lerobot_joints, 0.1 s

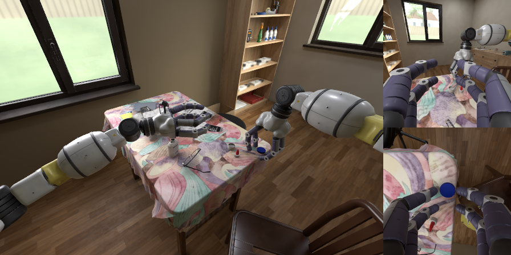R joints 86 26 -87 61 -87 83 -12, 906 -244 22, 2 16 -99, -67 -73 -13, 54, tips 30 -39 234, 29 40 235, -29 39 234, -29 -38 234. L joints 50 39 -51 96 -61 23 -147, 871 68 227, 47 -88 0, -88 -47 0, 56, tips 29 41 235, 29 -41 235, -29 -41 235, -29 41 235. Torso joints 518. Camera 159 13 661, 81 12 -57, 15 -99 0
{"right_j1.pos": 86.0, "right_j2.pos": 25.6, "right_j3.pos": -87.0, "right_j4.pos": 61.2, "right_j5.pos": -86.9, "right_j6.pos": 82.9, "right_j7.pos": -12.5, "right_grip.pos": 27, "right_thumb_x.pos": 29.6, "right_thumb_y.pos": -39.4, "right_thumb_z.pos": 234.5, "right_index_x.pos": 29.5, "right_index_y.pos": 39.8, "right_index_z.pos": 234.6, "right_middle_x.pos": -29.5, "right_middle_y.pos": 38.6, "right_middle_z.pos": 234.1, "right_ring_x.pos": -29.5, "right_ring_y.pos": -38.4, "right_ring_z.pos": 234.2, "left_j1.pos": 50.0, "left_j2.pos": 39.4, "left_j3.pos": -51.2, "left_j4.pos": 95.9, "left_j5.pos": -60.8, "left_j6.pos": 22.7, "left_j7.pos": -146.5, "left_grip.pos": 28, "left_thumb_x.pos": 29.5, "left_thumb_y.pos": 40.6, "left_thumb_z.pos": 234.7, "left_index_x.pos": 29.5, "left_index_y.pos": -40.6, "left_index_z.pos": 234.5, "left_middle_x.pos": -29.5, "left_middle_y.pos": -40.6, "left_middle_z.pos": 234.5, "left_ring_x.pos": -29.5, "left_ring_y.pos": 40.7, "left_ring_z.pos": 234.5, "t1.pos": 518.4}

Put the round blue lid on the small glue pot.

{"right_j1.pos": 85.8, "right_j2.pos": 26.0, "right_j3.pos": -86.7, "right_j4.pos": 61.5, "right_j5.pos": -86.6, "right_j6.pos": 82.5, "right_j7.pos": -12.7, "right_grip.pos": 27, "right_thumb_x.pos": 29.6, "right_thumb_y.pos": -39.9, "right_thumb_z.pos": 234.7, "right_index_x.pos": 29.5, "right_index_y.pos": 39.7, "right_index_z.pos": 234.7, "right_middle_x.pos": -29.5, "right_middle_y.pos": 38.9, "right_middle_z.pos": 234.1, "right_ring_x.pos": -29.5, "right_ring_y.pos": -38.8, "right_ring_z.pos": 234.3, "left_j1.pos": 49.9, "left_j2.pos": 39.3, "left_j3.pos": -51.1, "left_j4.pos": 95.9, "left_j5.pos": -60.8, "left_j6.pos": 22.7, "left_j7.pos": -146.6, "left_grip.pos": 28, "left_thumb_x.pos": 29.5, "left_thumb_y.pos": 40.7, "left_thumb_z.pos": 234.8, "left_index_x.pos": 29.5, "left_index_y.pos": -40.8, "left_index_z.pos": 235.1, "left_middle_x.pos": -29.5, "left_middle_y.pos": -40.8, "left_middle_z.pos": 235.1, "left_ring_x.pos": -29.5, "left_ring_y.pos": 40.8, "left_ring_z.pos": 235.1, "t1.pos": 518.4}
